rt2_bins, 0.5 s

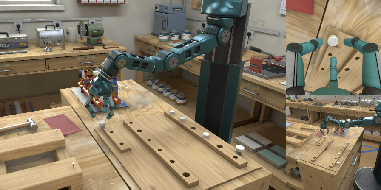R 673 -287 84, 0 0 -100, -79 62 0, 56, tips 0 -36 153, 31 18 153, -32 18 152. Base. Camera 1510 380 594, -81 -46 -37, -50 87 3

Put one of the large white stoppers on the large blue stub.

0 128 128 101 128 128 128 187 128 133 128 124 126 128 132 126 128 128 128 128
